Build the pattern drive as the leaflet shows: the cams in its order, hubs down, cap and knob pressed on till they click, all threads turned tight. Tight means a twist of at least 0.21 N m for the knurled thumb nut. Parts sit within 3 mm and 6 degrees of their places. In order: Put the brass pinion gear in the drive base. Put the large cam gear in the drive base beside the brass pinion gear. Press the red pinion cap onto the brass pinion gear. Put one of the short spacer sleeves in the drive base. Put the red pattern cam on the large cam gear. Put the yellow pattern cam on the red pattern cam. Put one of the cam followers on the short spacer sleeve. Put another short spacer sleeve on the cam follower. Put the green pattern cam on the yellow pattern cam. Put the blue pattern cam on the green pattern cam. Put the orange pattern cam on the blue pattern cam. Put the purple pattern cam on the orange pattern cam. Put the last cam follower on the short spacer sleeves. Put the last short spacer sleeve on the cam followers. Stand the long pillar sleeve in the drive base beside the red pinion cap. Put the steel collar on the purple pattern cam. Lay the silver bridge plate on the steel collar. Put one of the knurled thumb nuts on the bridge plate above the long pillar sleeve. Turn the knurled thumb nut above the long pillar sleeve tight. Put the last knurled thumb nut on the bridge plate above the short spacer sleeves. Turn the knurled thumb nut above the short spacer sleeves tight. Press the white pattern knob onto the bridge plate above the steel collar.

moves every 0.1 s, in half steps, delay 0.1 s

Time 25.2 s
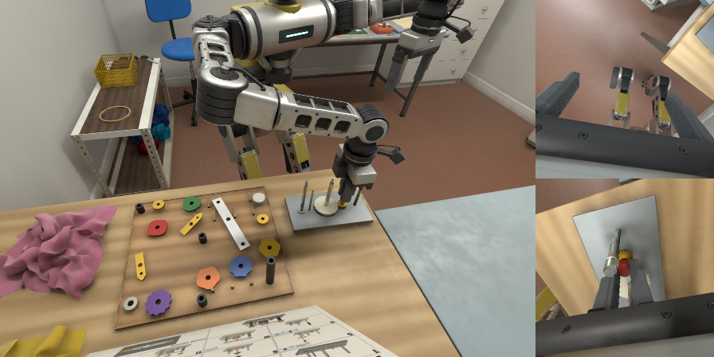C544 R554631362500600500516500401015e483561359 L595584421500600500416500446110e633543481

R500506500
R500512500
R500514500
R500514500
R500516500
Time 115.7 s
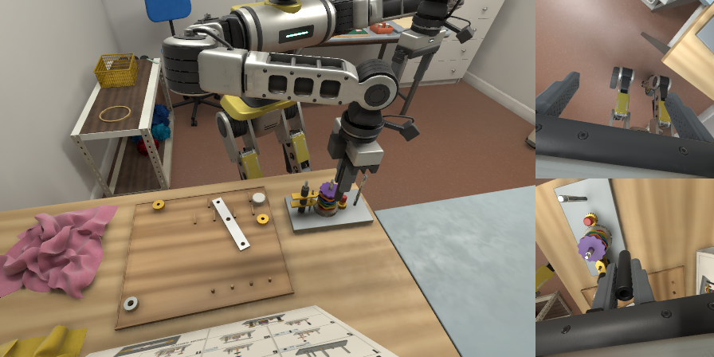C544 R549602351500600499516500401017e477547360 L595584421500600500416500446110e633544481

R589478579
R563498558
R535516532
R514516512
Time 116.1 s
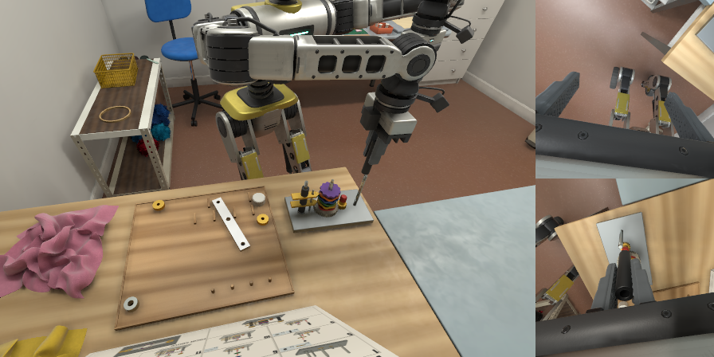C544 R562600363499600499516500401017e490545363 L595584421500600500416500446110e633544481

hold
hold
hold
R502504499
R503508500
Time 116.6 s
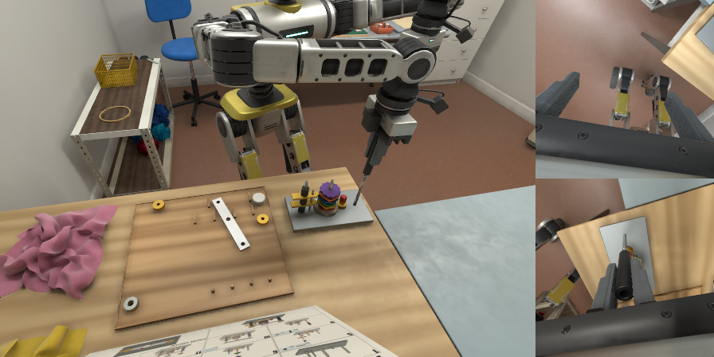C544 R563601364500600500516500401017e491546363 L595584421500600500416500446110e633544481

R503512500
R500514500
hold
hold
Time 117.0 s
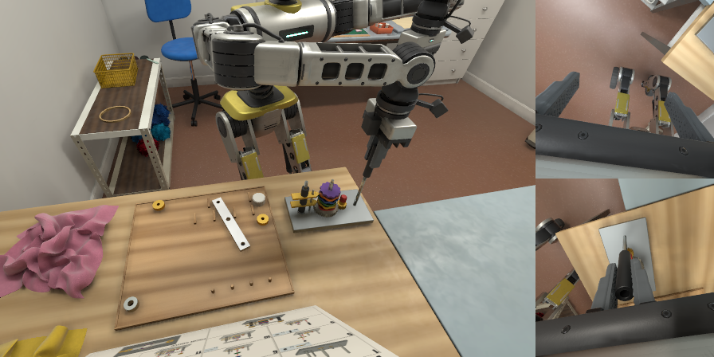C544 R564604364500600500516500401017e492548363 L595584421500600500416500446110e633544481

R500500500
hold
R500504500
R500518500
R500538500e502510499
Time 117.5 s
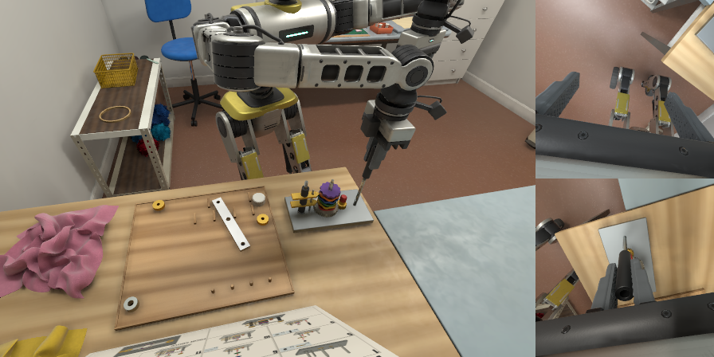C544 R564605364500600500516500401017e492548363 L595584421500600500416500446110e633544481

R500560500
R500576500
R500584500
R500578500
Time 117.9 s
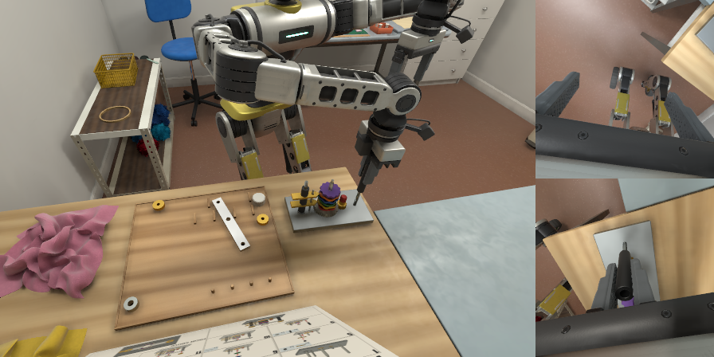C544 R564621364500600500516500401017e493555362 L595584421500600500416500446110e633544481

R500560500
R500540500
R500518500
hold
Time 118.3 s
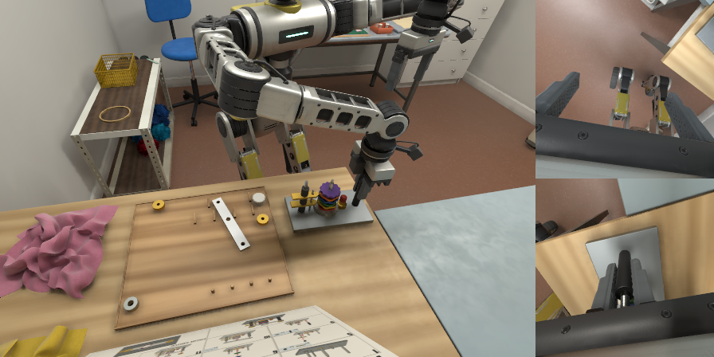C544 R564630364500600500516500401017e493560362 L595584421500600500416500446110e633544481

hold
R500500500500500500513
hold
hold
hold
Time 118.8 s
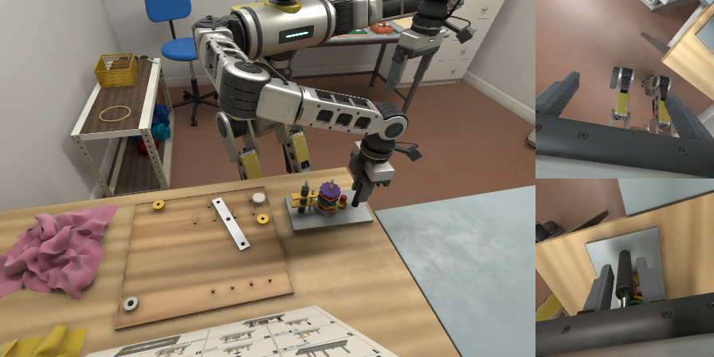C544 R564631364500600500516500401030e493560362 L595584421500600500416500446110e633544481

R500496500
R500478500
R500454500
R500420500
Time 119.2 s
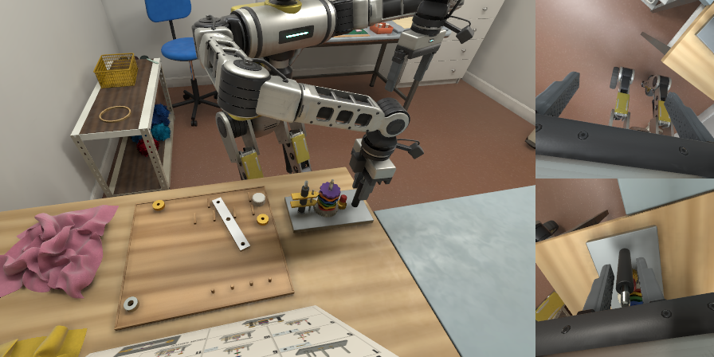C544 R564627364500600500516500401030e493559362 L595584421500600500416500446110e633544481

R491400494
R454416476
R413448454
R392476442
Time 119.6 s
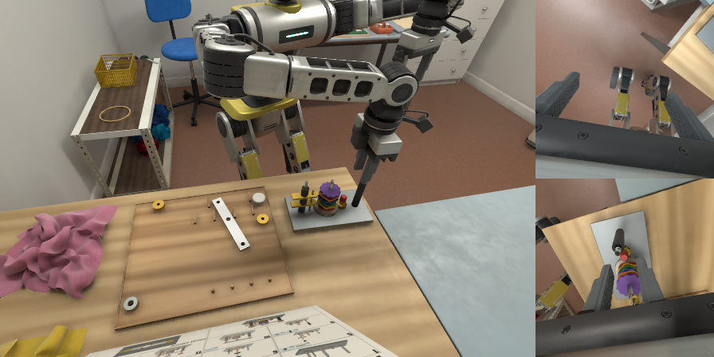C544 R554608359500600499516499401030e482549360 L595584421500600500416500446110e633544481

R384496440e388496491
R384506440
R384510440
R385514439
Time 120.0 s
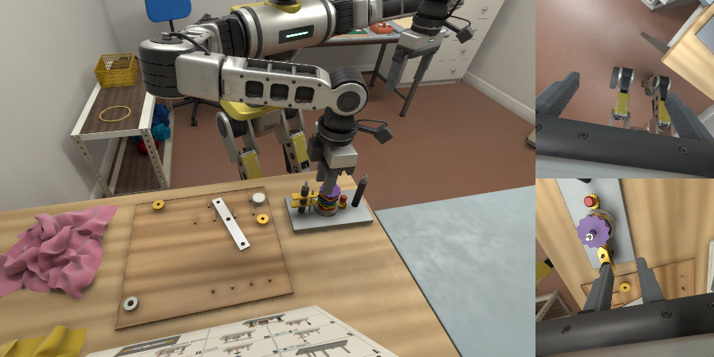C544 R532608347501600500516499401030e463550359 L595584421500600500416500446110e633544481

R387518441501500502504
R385520439
R384520440e425512526
R387522441
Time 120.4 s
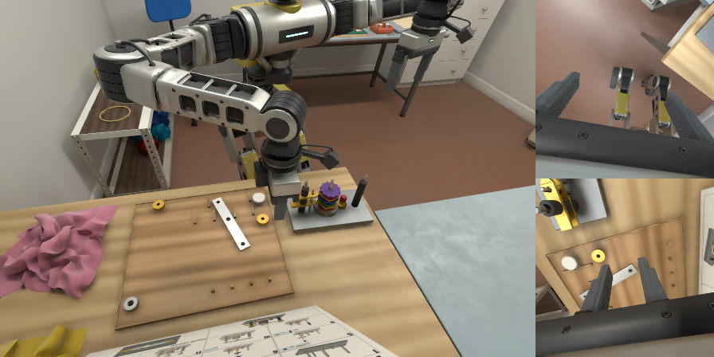C544 R503613333500600500516500401034e439554365 L595584421500600500416500446110e633544481

R387524441
R387526441
R387528441
R387530441
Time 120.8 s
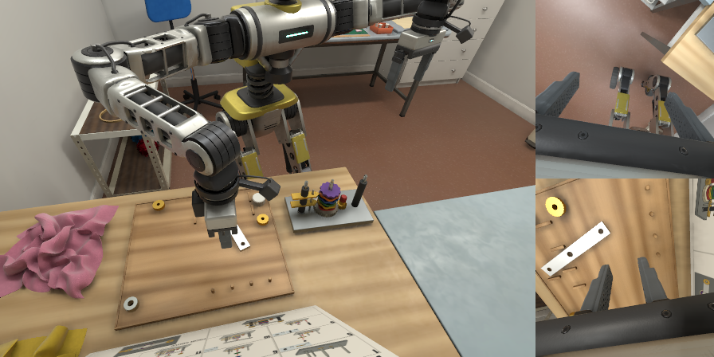C544 R478618320500600500516500401034e427558370 L595584421500600500416500446110e633544481

R387532441
R389532441
R392536442
R397542445e513510494
